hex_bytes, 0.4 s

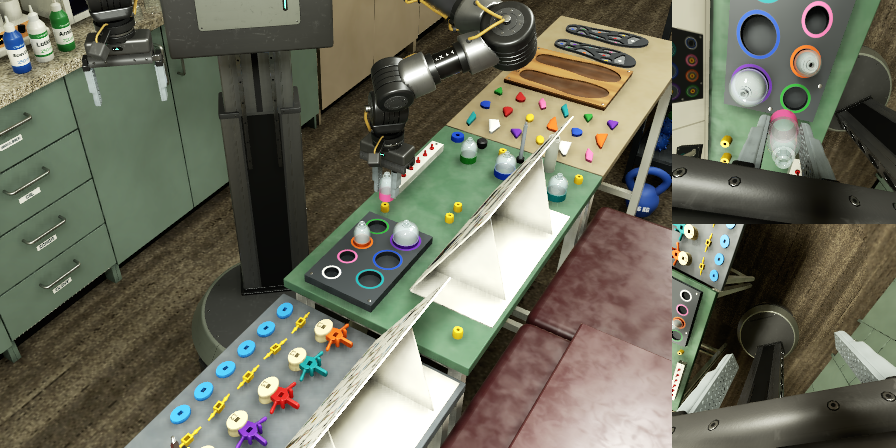R -399 693 1220, 0 100 0, -99 0 -12, 110. L 88 989 1310, 0 100 1, -82 0 57, 32. Base. Camera 1125, -2 64 77, 100 2 0

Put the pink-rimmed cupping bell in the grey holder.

800800800800800800000C1C8A890F807807800CFD800800800
